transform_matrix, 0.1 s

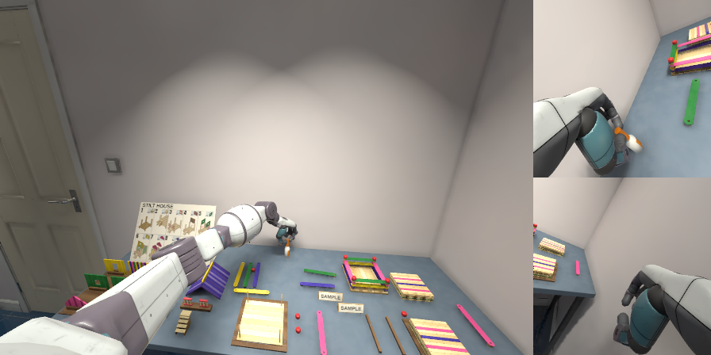R 722 -364 171, 35 0 -94, 94 0 35, 6, tips 24 39 133, 26 78 135, 8 54 93. L 907 586 83, 5 0 -100, -99 16 -5, 1, tips 24 -42 132, 27 -73 135, 9 -54 91. Base. Camera 172 63 713, 71 64 -30, 67 -74 0
right matrix: -0.003 0.938 0.346 0.722 1.000 0.002 0.002 -0.364 0.001 0.346 -0.938 0.171; gripper: 0.006; thumb: 0.024 0.039 0.133; index: 0.026 0.078 0.135; middle: 0.008 0.054 0.093
left matrix: -0.161 -0.986 0.053 0.907 -0.987 0.161 -0.004 0.586 -0.004 -0.053 -0.999 0.083; gripper: 0.001; thumb: 0.024 -0.042 0.132; index: 0.027 -0.073 0.135; middle: 0.009 -0.054 0.091
base: 0.000 0.000 0.000

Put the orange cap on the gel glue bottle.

right matrix: -0.003 0.938 0.346 0.721 1.000 0.002 0.002 -0.364 0.001 0.346 -0.938 0.171
left matrix: -0.161 -0.986 0.053 0.907 -0.987 0.161 -0.004 0.586 -0.004 -0.053 -0.999 0.084; gripper: 0.000; thumb: 0.025 -0.048 0.130; index: 0.028 -0.068 0.133; middle: 0.009 -0.054 0.087
